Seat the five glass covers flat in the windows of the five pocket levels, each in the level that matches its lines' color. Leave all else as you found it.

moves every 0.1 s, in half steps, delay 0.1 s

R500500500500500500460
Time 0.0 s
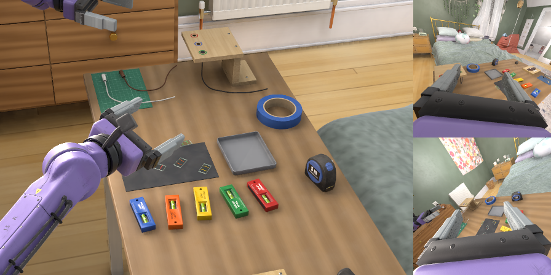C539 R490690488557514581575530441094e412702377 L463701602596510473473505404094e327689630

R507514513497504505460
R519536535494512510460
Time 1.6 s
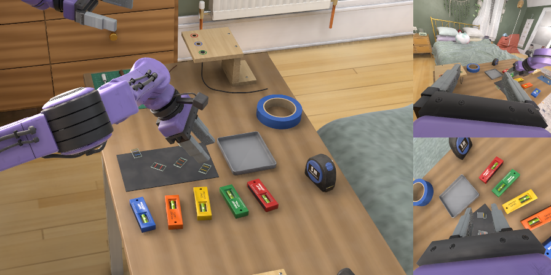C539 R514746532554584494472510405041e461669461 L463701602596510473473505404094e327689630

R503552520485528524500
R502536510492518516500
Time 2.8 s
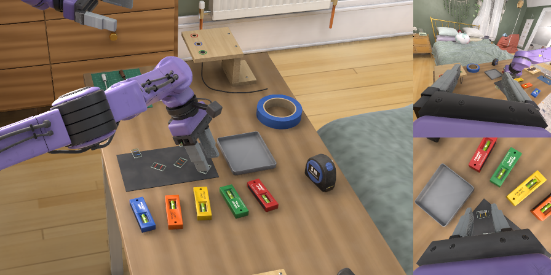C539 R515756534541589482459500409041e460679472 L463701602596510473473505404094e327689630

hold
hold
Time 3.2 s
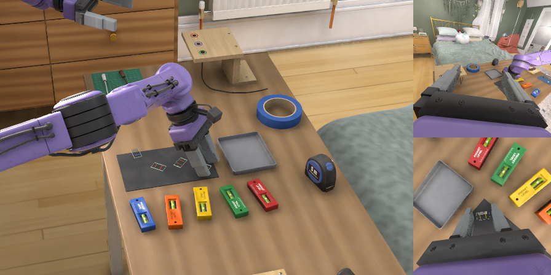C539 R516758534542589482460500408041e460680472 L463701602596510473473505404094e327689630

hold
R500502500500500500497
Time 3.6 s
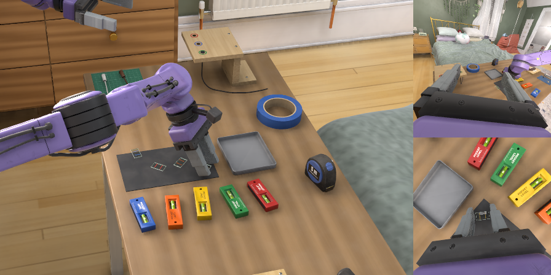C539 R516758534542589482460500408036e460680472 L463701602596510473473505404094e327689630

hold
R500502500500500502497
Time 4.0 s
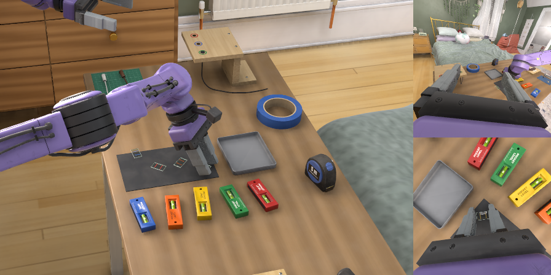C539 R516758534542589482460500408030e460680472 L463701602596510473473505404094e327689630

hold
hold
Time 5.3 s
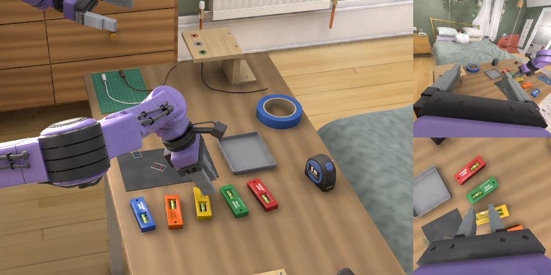C539 R516751507546589502504500400029e461669433 L463701602596510473473505404094e328689630

R500520473499486502500
R500514490
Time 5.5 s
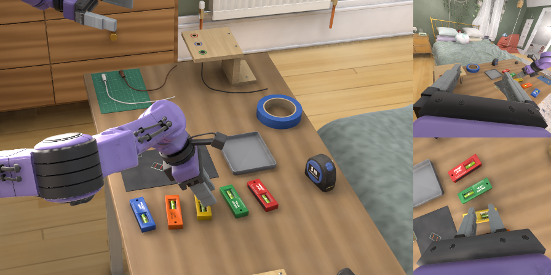C539 R515753503546589505511500401029e460670429 L463700602596510473473505404094e327689630

hold
R500502500500500500500
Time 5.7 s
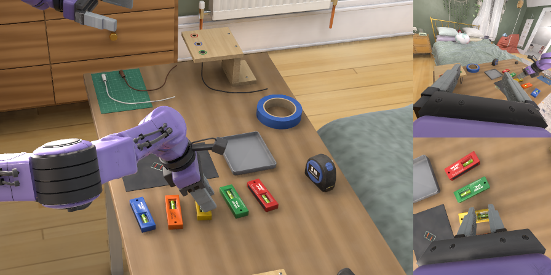C539 R515754502545589505513500401029e461670429 L463701602596510473473505404094e327689630

hold
hold
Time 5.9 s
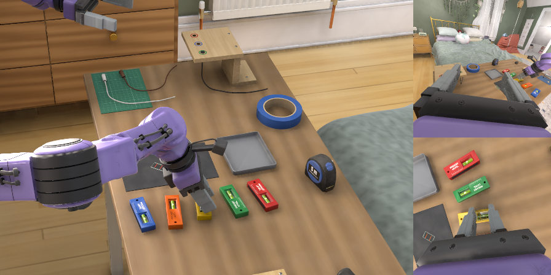C539 R515754502545589505513500401029e461670429 L463701602596510473473505404094e327689630

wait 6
R498502500
R498504500
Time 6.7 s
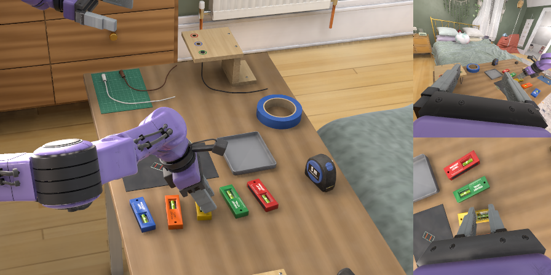C539 R515754502545589505513500401029e461670429 L463701602596510473473505404094e328689630

hold
hold
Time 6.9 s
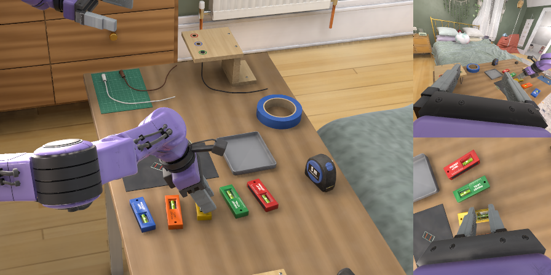C539 R515755502545589505513500401029e461670430 L463701602596510473473505404094e327689630

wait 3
R498500500
hold
hold
R500500500
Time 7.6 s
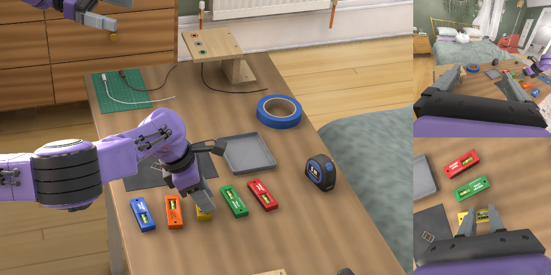C539 R515755503545589505513500401029e461670430 L463701602596510473473505404094e327689630

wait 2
R500500500502500500505
hold
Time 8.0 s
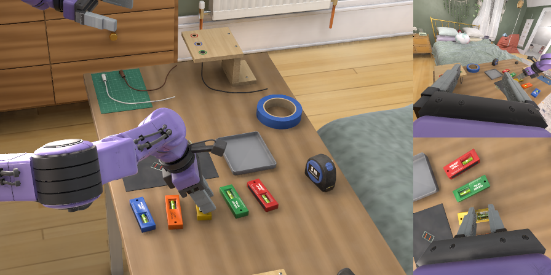C539 R515755503545589506513500401033e461670430 L463701602596510473473505404094e327689630

hold
hold
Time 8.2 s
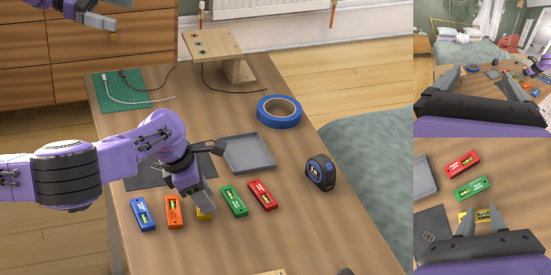C539 R515755503545589506513500401034e461671429 L463701602596510473473505404094e327689630

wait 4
R488482528500512500508
R477464557498528500500
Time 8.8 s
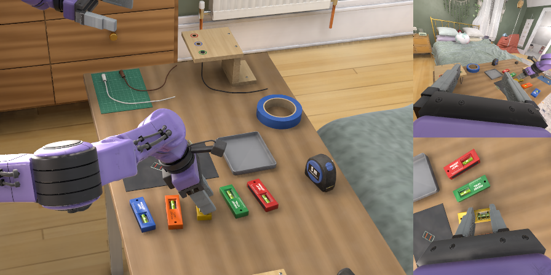C539 R515755503545589506511500401042e461670430 L463701602596510473473505404094e328689630

R460460598498546500500
R451472619499560502500
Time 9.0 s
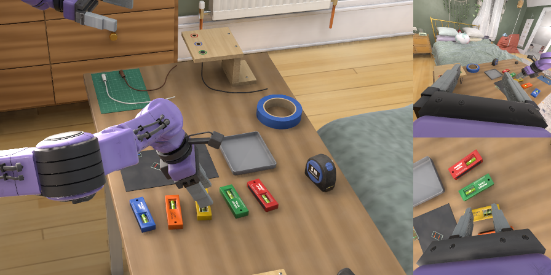C539 R512751510545589500500500400042e461668438 L463700602596510473473505404094e328689630

R445494629500566502500
R448506622500568502500
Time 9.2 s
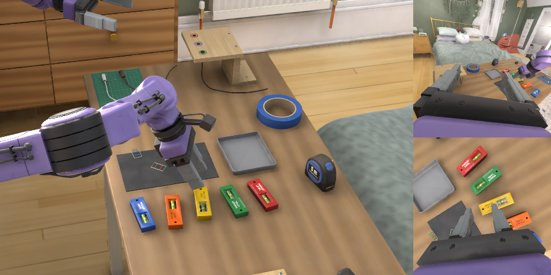C539 R508749521544589491480500402042e462668452 L463701602596510473473505404094e327689630

R453518602500560502500
R462524579500550500500
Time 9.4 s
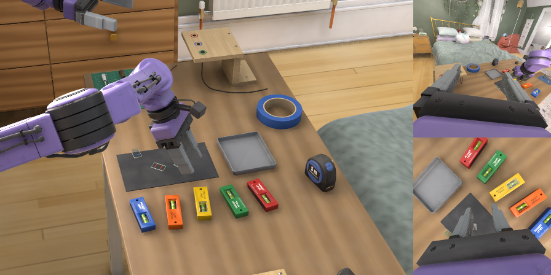C539 R504751531541590483461500408042e460671465 L463701602596510473473505404094e327689630

R475526549502532500500
R486524528502518500500
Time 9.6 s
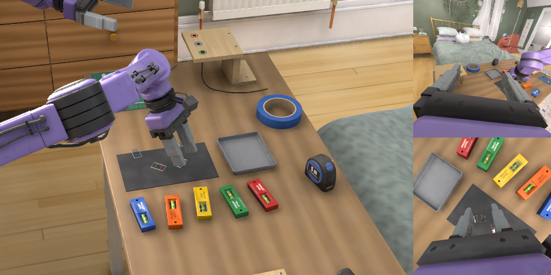C539 R501753537538590478450500413042e459674473 L463701602596510473473505404094e327689630

hold
hold
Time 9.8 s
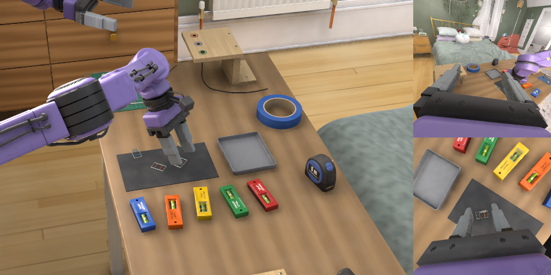C539 R501755538538590477448500415042e458675475 L463701602596510473473505404094e327689630

hold
hold
R500510500500496500497
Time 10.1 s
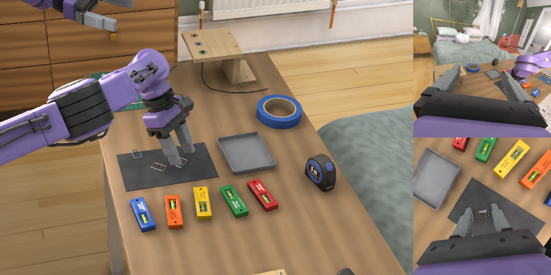C539 R501755538538590477448500415042e458676475 L463701602596510473473505404094e327689630

R502520501500492500496
R502524501
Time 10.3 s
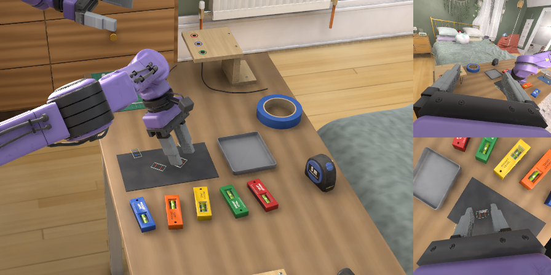C539 R501756538538590478449500414038e458676475 L463701602596510473473505404094e327689630

R502518500
hold
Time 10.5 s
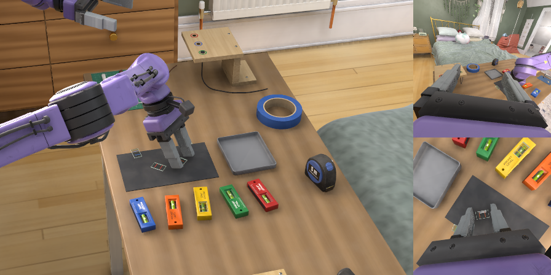C539 R501758538538590479451500413038e459677475 L463701602596510473473505404094e327689630

R500504500
hold
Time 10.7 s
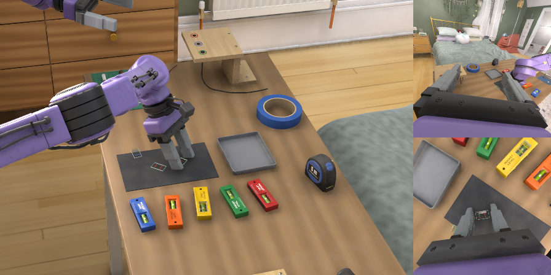C539 R501758538538590479451500413038e459677475 L463701602596510473473505404094e327689630

R500502500500500500497
hold
hold
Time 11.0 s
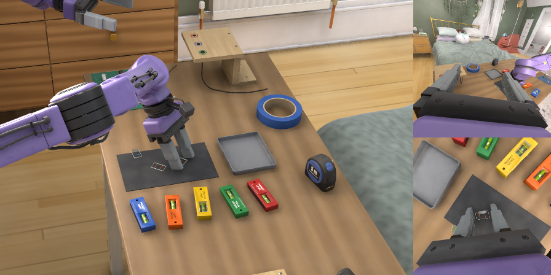C539 R501758538538590479451500413036e459678475 L463701602596510473473505404094e328689630

R500502500500500500497
hold
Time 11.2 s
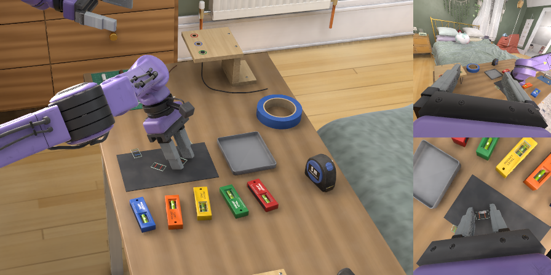C539 R501758538538590479451500413033e459678475 L463701602596510473473505404094e328689630

R500502500500500500497
hold
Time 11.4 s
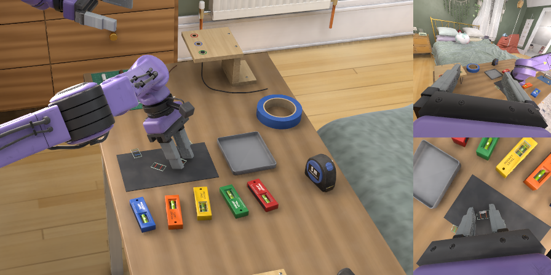C539 R501758538538590478451500413030e459678475 L463701602596510473473505404094e328689630

R500502500500500500497
hold
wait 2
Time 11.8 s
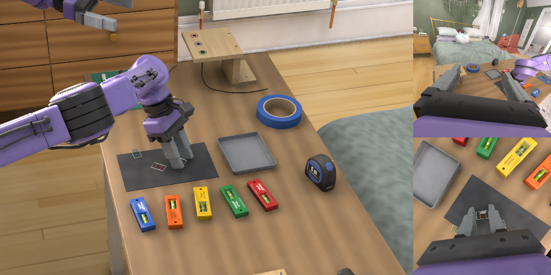C539 R501758538539590478451500413029e459678475 L463701602596510473473505404094e327689630

hold
R501476477500486500500
R500454451500472500500
R500444409500454500500
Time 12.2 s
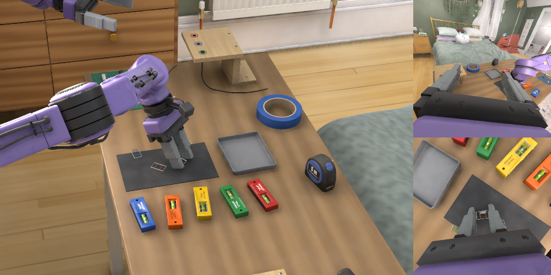C539 R501757537539590480454500411029e460674470 L463701602596510473473505404094e327689630

R496458382500444500500e513434344
R495480369500436500500e504448330
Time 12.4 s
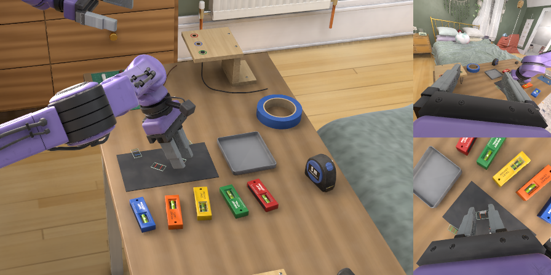C539 R501752529542590485467500406029e461668458 L463701602596510473473505404094e328689630

R492498376500436502500e494470335
R493512397500442502500
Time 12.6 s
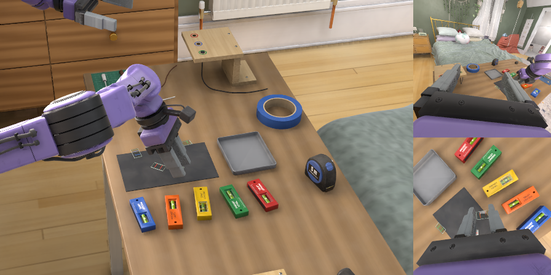C539 R500750518544589494485500401029e461665443 L463700602596510473472505404094e328689630

R493520419499452502500
R495522448498468500500
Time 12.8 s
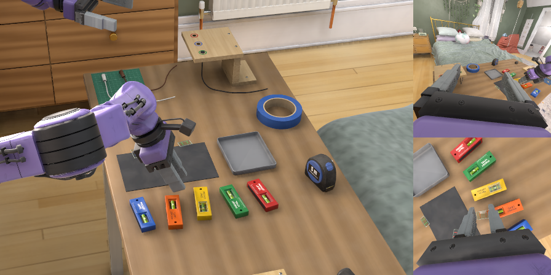C539 R499751509544590502503501400029e459665432 L463700602596510473473505404094e328689630

R497520470498482500500
R499514488
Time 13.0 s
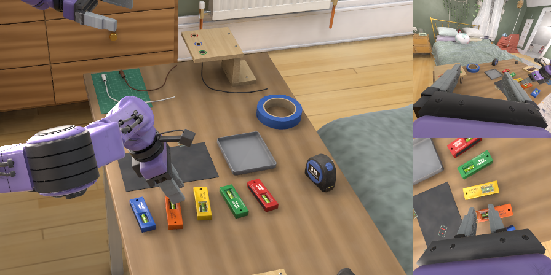C539 R499753505544590505512500401029e459666428 L463700602596510473473505404094e328689630

hold
hold
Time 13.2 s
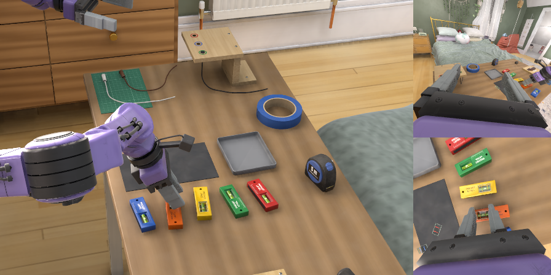C539 R499754504544590506514500401029e459666428 L463701602596510473473505404094e328689630

R500500500500500500500
hold
hold
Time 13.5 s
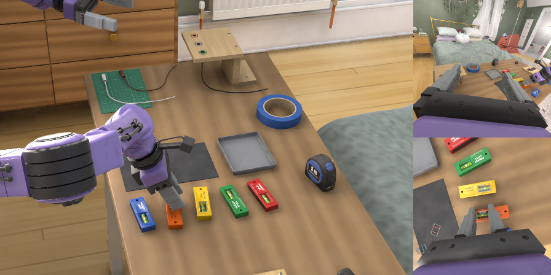C539 R499755504544590506514500401029e459666428 L463701602596510473473505404094e328689630

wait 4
R498502500
hold
R498504500
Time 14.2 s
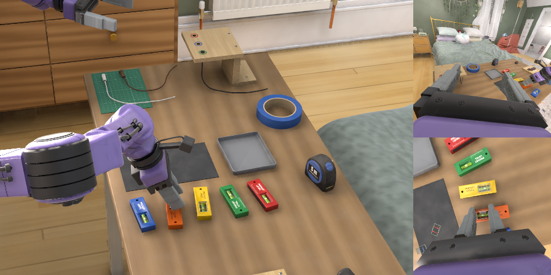C539 R499755504544590506514500401029e459666428 L463701602596510473473505404094e328689630

hold
hold
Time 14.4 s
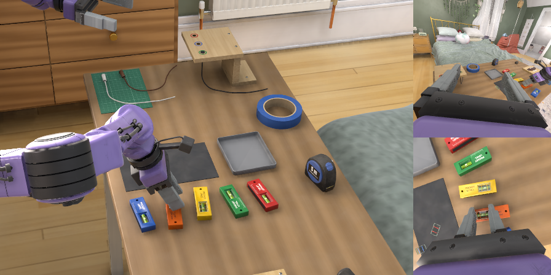C539 R499755504544590506514500401029e459666428 L463701602596510473473505404094e328689630

hold
R500500500500500500505
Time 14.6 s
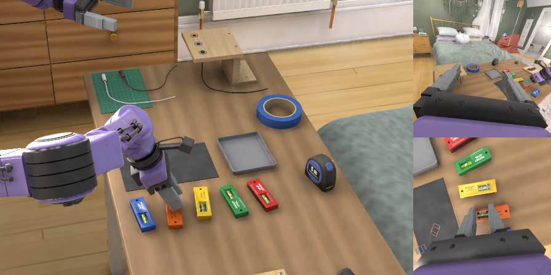C539 R499755504544590506514500401029e459666428 L463701602596510473473505404094e327689630

hold
hold
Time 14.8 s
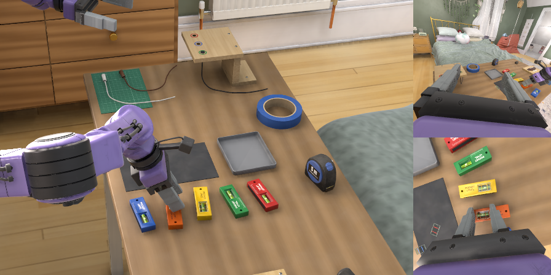C539 R499755504544590506514500401034e459666428 L463701602596510473473505404094e327689630

hold
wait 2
R485482524500496500508
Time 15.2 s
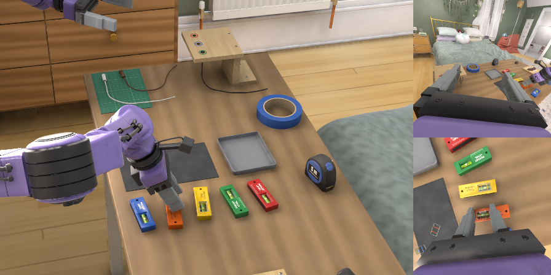C539 R499755504544590506514500401034e459666428 L463701602596510473473505404094e327689630

R468468555500492500500
R447462593500486502500
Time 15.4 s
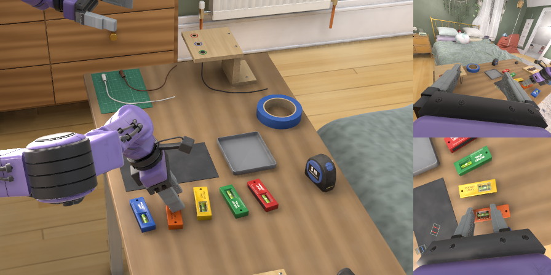C539 R498754506543590506515500401042e459665430 L463701602596510473473505404094e327689630

R434472617500482502500
R427486629499480504500
